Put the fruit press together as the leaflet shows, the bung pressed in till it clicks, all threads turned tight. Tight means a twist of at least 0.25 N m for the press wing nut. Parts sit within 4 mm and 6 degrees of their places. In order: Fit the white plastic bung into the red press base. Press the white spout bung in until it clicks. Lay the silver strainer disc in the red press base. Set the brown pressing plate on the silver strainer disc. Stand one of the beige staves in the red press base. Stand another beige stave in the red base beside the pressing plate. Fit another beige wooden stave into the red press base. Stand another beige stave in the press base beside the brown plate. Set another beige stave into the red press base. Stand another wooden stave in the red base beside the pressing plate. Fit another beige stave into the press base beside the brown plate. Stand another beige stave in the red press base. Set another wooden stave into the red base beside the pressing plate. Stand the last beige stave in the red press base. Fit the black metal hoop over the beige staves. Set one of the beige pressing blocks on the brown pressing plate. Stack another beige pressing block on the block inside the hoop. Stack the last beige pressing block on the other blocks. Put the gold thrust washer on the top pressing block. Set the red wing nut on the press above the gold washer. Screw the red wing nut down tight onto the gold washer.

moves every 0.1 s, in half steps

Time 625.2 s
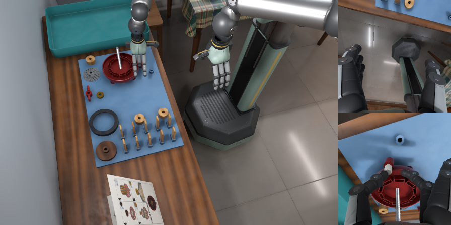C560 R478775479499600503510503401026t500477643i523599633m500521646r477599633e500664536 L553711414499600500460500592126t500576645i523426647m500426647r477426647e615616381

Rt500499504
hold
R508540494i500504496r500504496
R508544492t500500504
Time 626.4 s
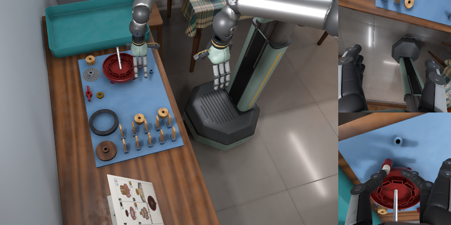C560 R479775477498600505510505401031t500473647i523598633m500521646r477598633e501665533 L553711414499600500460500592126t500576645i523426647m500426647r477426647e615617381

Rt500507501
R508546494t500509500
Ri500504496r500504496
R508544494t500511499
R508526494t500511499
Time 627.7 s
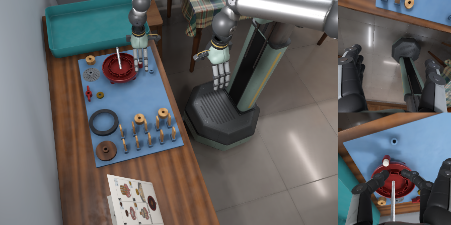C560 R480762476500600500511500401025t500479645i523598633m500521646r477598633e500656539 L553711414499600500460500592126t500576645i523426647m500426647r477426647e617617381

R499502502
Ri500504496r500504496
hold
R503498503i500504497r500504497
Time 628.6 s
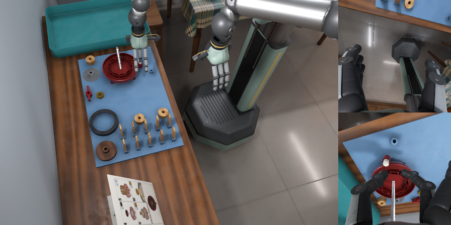C560 R479762476500600500511500401026t500478645i523602629m500521646r477602629e500656539 L552711414499600500460500592126t500576645i523426647m500426647r477426647e616617381

B501502500
B505507500
B510515500
B515524500
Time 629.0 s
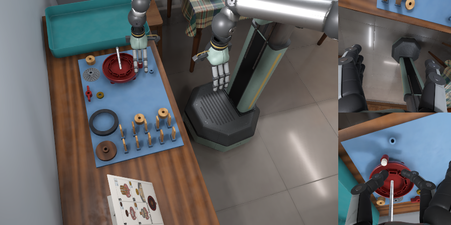C560 R479762473500600500511500401026t500478645i523603629m500521646r477603629e499656535 L552711411499600499460500592126t500576645i523426647m500426647r477426647e616617378

B519532500
B523539500
B527545500
R504498501 B530549499
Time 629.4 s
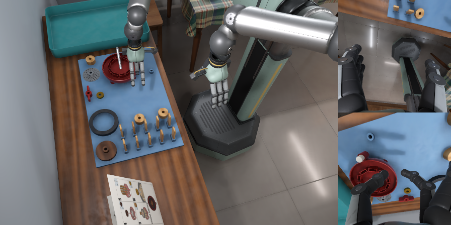C560 R476763454500600500511500401026t500478645i523603629m500521646r477603629e497656516 L549711391499600500460500592126t500576645i523426647m500426647r477426647e613617359

B532553499
B534556500
B536558500
B537559500
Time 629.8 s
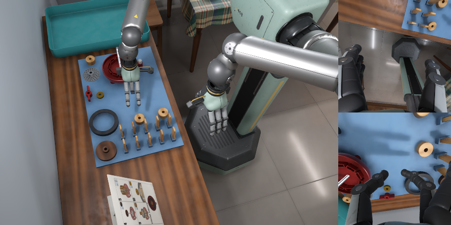C560 R473762426500600500511500401026t500478645i523603629m500521646r477603629e493656489 L545711364499600500460500592126t500576645i523426647m500426647r477426647e609617331

B536558499
B534556500
B532553500
B530550500
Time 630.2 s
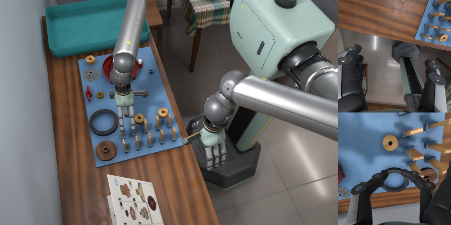C560 R469763397500600500511500401026t500478645i523603629m500521646r477603629e489656461 L541712335499600500460500592126t500576645i523426647m500426647r477426647e605617303

B527544499
B523537500
B519530500
B514523500
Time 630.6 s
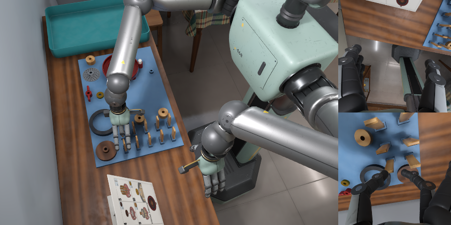C560 R466763378500600501511501401026t500478645i523603629m500521646r477603629e486656442 L538712315499600500460500592126t500576645i523426647m500426647r477426647e602617283

B509515500
B504507500
hold
hold
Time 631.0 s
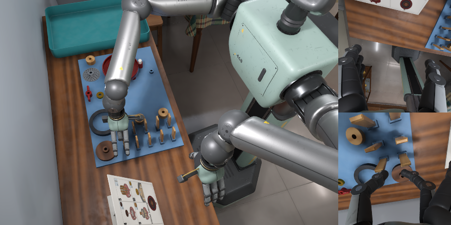C560 R465762373500600500511500401026t500478645i523603629m500521646r477603629e485656437 L538711311499600500460500592126t500576645i523426647m500426647r477426647e602617279

hold
hold
hold
hold
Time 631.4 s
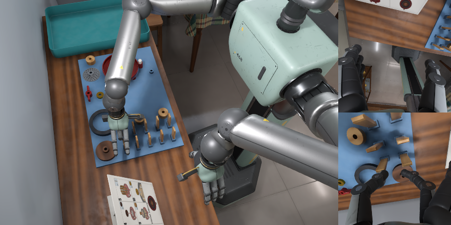C560 R465763374500600500511500401026t500478645i523603629m500521646r477603629e486656437 L538711311499600500460500592126t500576645i523426647m500426647r477426647e602617279

hold
hold
hold
R484494537500508500500t500499500
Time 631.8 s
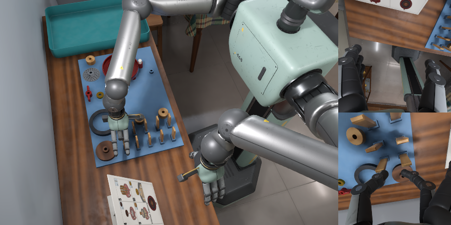C560 R465762374500600500511500401026t500478645i523603629m500521646r477603629e486656437 L538711311499600500460500592126t500576645i523426647m500426647r477426647e602617278

R466492571500516500500t500498500m500501500
R456500590500520500500
R455512595500522500500t500498500m500502500
R452518599500522500500e495510563
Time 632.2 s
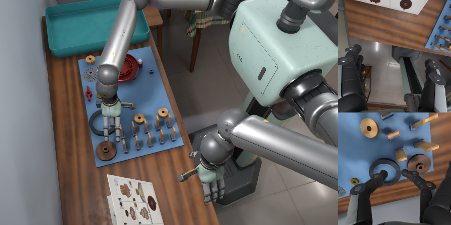C560 R456763391500600500497500400029t500476645i523603629m500522646r477603629e483657451 L538711311499600500460500592126t500576645i523426647m500426647r477426647e602617278

R452520597500522500500t500498500m500502500e498508560
R453518595500522500500e500510558
R455518595500522500500m500502500e502514552
R453518595500522500500t500499500
